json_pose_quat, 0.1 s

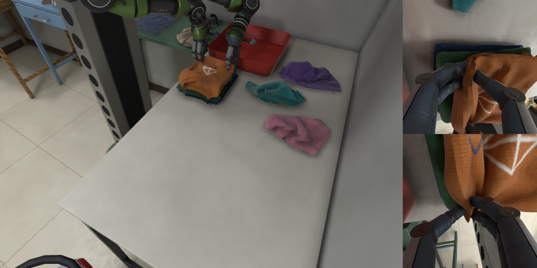R 205 234 80, 4 -10 -99, 19 -98 11, 4, tips 0 -14 145, 12 6 147, -12 6 148. L 343 262 80, 6 -32 -94, 18 -93 33, 4, tips 0 10 145, 12 -10 147, -12 -12 146. Base. Camera 803 -506 659, -41 51 -76, 78 63 0
{"right": {"position": [0.205, 0.234, 0.080], "rotation": [0.053, 0.994, 0.094, 0.015], "gripper": 0.004, "thumb": [0.000, -0.014, 0.145], "index": [0.012, 0.006, 0.147], "middle": [-0.012, 0.006, 0.148]}, "left": {"position": [0.343, 0.262, 0.080], "rotation": [0.165, 0.982, 0.093, 0.016], "gripper": 0.004, "thumb": [0.000, 0.010, 0.145], "index": [0.012, -0.010, 0.147], "middle": [-0.012, -0.012, 0.146]}, "base": [0.000, 0.000, 0.000]}

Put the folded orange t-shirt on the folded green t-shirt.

{"right": {"position": [0.204, 0.237, 0.079], "rotation": [0.042, 0.995, 0.094, 0.012], "gripper": 0.000, "thumb": [0.000, 0.004, 0.138], "index": [0.012, -0.008, 0.140], "middle": [-0.012, -0.010, 0.140]}, "left": {"position": [0.343, 0.265, 0.080], "rotation": [0.155, 0.983, 0.093, 0.016], "gripper": 0.000, "thumb": [0.000, -0.007, 0.137], "index": [0.012, 0.005, 0.141], "middle": [-0.012, -0.001, 0.142]}}
